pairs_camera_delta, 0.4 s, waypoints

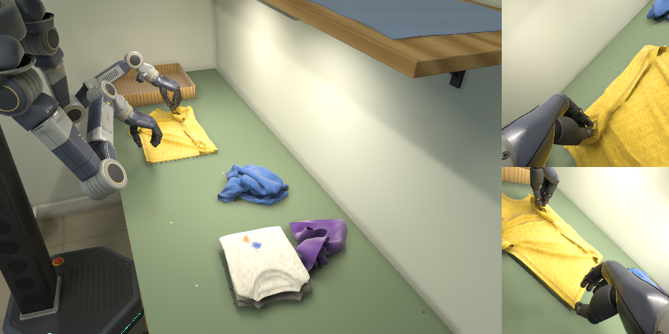R -362 -85 1386, -1 83 56, 88 -26 41, 28, tips 15 25 125, 21 68 125, 4 68 125, -13 69 122, -28 71 109. L -318 -250 1650, 9 82 57, -99 14 -5, 0, tips 14 -39 126, 21 -51 126, 3 -51 126, -12 -47 121, -28 -49 109. Base. Camera 1563, 1 -83 -56

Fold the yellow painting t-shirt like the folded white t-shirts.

R: position x=+0 y=+0 z=+0 grip=-1 thumb thumb_x=+0 thumb_y=+0 thumb_z=+0 index index_x=+0 index_y=+0 index_z=+0 middle middle_x=+0 middle_y=+0 middle_z=+0 ring ring_x=+0 ring_y=+0 ring_z=+0 little little_x=+0 little_y=+0 little_z=+0 | L: position x=-20 y=+0 z=-4 rotation rx=+0.5 ry=+2.5 rz=-3.8 thumb thumb_x=+2 thumb_y=-20 thumb_z=-7 index index_x=-1 index_y=+13 index_z=-5 middle middle_x=+1 middle_y=+5 middle_z=-3 ring ring_x=+0 ring_y=+0 ring_z=+0 little little_x=+0 little_y=-1 little_z=+0 | base forward=+0 left=+0 turn_left=+0.0
